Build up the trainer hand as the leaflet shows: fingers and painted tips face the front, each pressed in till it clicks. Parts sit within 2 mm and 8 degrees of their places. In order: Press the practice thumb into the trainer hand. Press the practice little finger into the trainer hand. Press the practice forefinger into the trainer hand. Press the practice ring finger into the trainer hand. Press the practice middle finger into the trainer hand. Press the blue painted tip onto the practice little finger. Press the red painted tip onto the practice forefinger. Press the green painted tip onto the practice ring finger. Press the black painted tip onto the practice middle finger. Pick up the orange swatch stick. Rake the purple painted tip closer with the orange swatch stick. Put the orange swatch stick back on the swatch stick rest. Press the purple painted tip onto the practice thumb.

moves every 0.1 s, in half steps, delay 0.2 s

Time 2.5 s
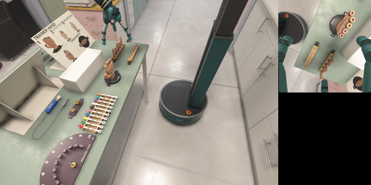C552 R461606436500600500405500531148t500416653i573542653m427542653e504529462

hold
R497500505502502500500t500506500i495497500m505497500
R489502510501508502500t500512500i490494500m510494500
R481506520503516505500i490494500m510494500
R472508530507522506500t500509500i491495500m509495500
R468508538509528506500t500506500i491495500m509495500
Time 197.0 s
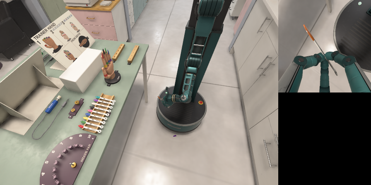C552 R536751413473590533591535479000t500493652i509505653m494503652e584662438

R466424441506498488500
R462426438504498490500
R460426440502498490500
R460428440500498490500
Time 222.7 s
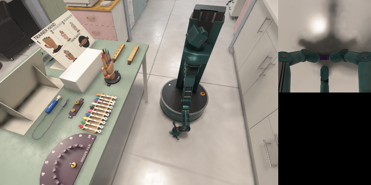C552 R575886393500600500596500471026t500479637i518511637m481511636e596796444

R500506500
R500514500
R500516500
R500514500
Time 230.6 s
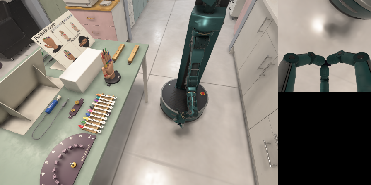C552 R574810393500600500596500471010t500491636i512507635m485509635e597726447

R500460500e500460500
R500460500e500460500
R500462500e500460500
R500462500e500460500
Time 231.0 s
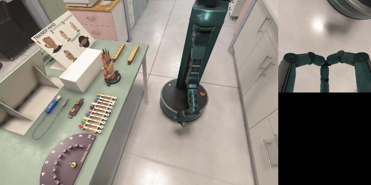C552 R574802393500600500596500471010t500491636i512507635m485509635e597719447

R500460500e500460500
R500458500e500460500
R500460500e500460500
R500462500e500460500
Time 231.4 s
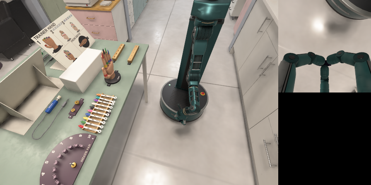C552 R574794392500600500596500471010t500491636i512507635m485509635e597710447

R500466500e500460498
R500472500e500458494
R500478500e500466494
R500484500e500480498
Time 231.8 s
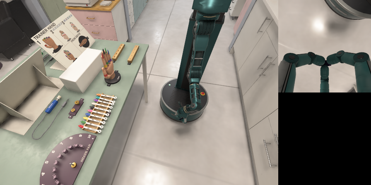C552 R574786393500600500596500471010t500491636i512507635m485509635e597701447

R500490500e500492502
hold
hold
hold
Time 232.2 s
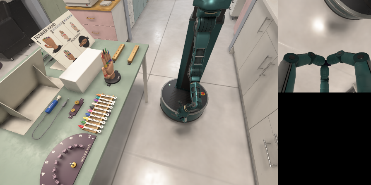C552 R574783393500600500596500471010t500491636i512507635m485509635e596696447

R500494500
R500486500e500488500
R500478500e500474498
R500470498e500466498
R500460500e500464502
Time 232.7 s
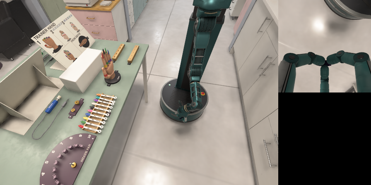C552 R574781393500600500596500471010t500491636i512507635m485509635e597695447

R500452500e500462506
R500450500e500462506
R500456500e500462504
R500462502e500462502
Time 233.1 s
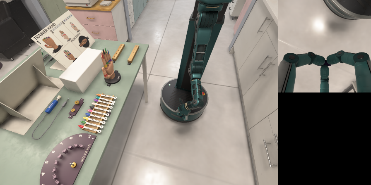C552 R574773392500600500596500471010t500491636i512507635m485509635e597688447

R500464500e500460500
R500462500e500460500
R500458500e500460500
R500460500e500458500
